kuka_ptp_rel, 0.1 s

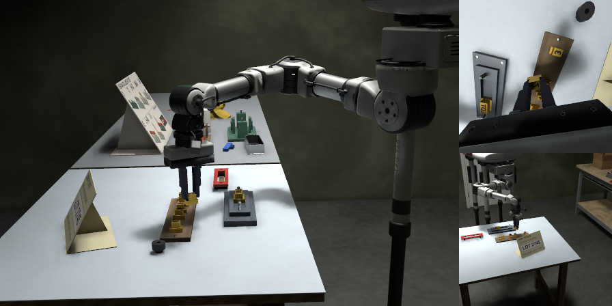R joints 77 97 -92 105 -84 86 -70, 692 -201 84, 1 -1 -100, 99 15 1, 19. Torso joints 605. Base. Camera 1022 1054 506, -32 -92 -24, -94 33 -3

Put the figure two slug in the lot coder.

PTP_REL {A1 1.29, A2 0.64, A3 -0.31, A4 1.31, A5 0.40, A6 -0.48, A7 11.97}
GRIP(0.0)
